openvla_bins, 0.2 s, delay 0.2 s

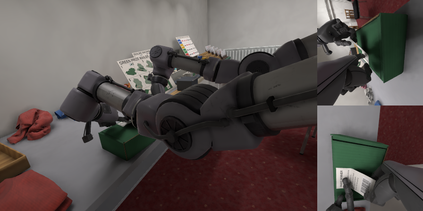R -72 41 655, -75 58 -31, 56 81 17, 4, tips 13 31 125, 21 51 125, 5 49 125, -12 43 56, -28 40 50. L -214 67 673, -51 34 79, -80 15 -58, 0, tips 31 -82 89, 30 -143 97, 5 -40 64, -11 -38 59, -27 -36 54. Base. Camera 1150, -11 -93 -36

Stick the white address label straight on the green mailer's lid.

128 128 128 128 128 128 51 128 125 127 128 128 128 128 128 128 128 128 128 128 128 128 128 128 128 128 128 128 0 128 128 128 129 127 128 128 128 128 128 128 128 128 128 128 128 128 128
